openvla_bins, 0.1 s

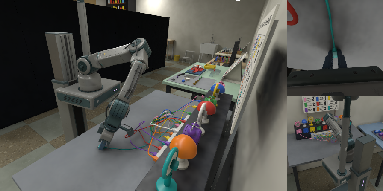R -194 236 689, -43 81 40, -6 42 -91, 12. Camera 526, 4 -91 -42

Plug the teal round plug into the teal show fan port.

129 126 125 128 122 126 0
